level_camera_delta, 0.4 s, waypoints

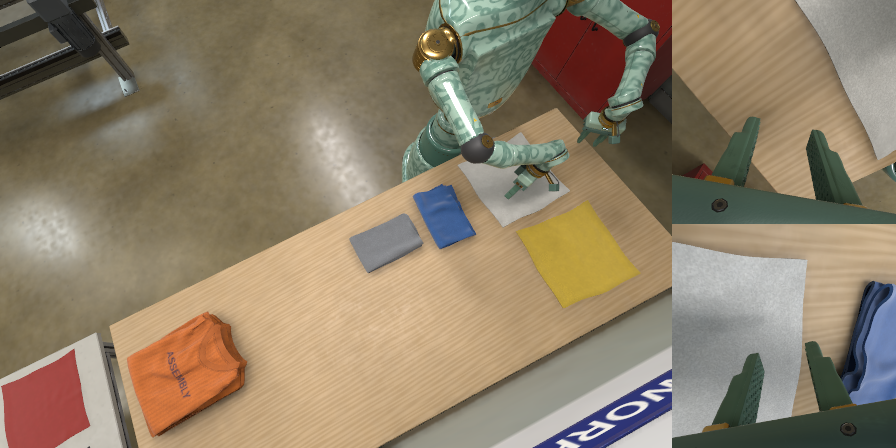R 516 1295 597, -34 92 -20, -66 -38 -65, 38. L 789 1243 763, -2 100 -1, -95 -2 33, 42. Base. Camera 2189, -9 93 36, 100 9 0

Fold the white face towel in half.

R493502433528461474503 L474542405502501502500 B500500500
